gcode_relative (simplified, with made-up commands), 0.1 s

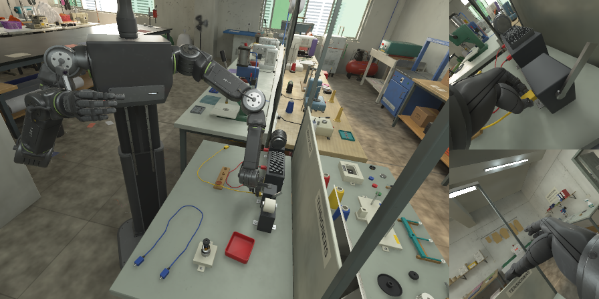R 461 -83 595, 21 98 2, 92 -20 33, 81, tips 13 -10 103, 18 89 104, 3 90 105, -11 90 102, -24 88 86. L 376 440 58, 9 17 -98, 76 -65 -4, 12, tips 13 -28 104, 16 -53 107, 4 -52 106, -11 -43 102, -23 -43 92. Base. Camera 1001 -85 798, -74 39 -54, 42 90 8

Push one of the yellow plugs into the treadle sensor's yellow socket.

T2 G91 G1 X0.0 Y0.0 Z0.0 A0.0 B0.0 C0.0 S0.5
